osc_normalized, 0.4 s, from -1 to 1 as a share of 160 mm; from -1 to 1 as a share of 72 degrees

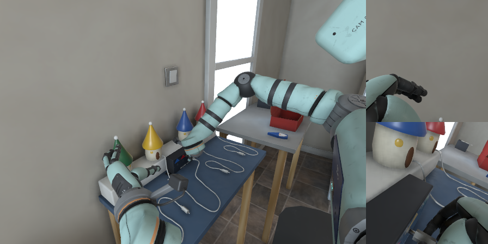R 581 -231 32, 40 -5 -91, -12 -99 0, 2, tips 15 27 90, 15 47 92, 6 37 55. L 477 170 301, 44 -87 -22, -86 -33 -40, 81, tips 13 10 103, 18 -89 104, 3 -89 105. Base. Camera 191 399 533, 53 -76 -39, -83 -56 -3

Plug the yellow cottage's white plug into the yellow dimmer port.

[0.023, 0.006, -0.003, 0.000, 0.000, 0.000, 1.00, 0.019, 0.115, -0.084, 0.029, -0.098, -0.092, 0.000, 0.000, 0.000, 0.000, 0.000, 0.000, 0.000, 0.000, 0.000, -1.00, 0.000, 0.000, 0.000, 0.000, 0.000, 0.000, 0.000, 0.000, 0.000, 0.000, 0.000, 0.000]
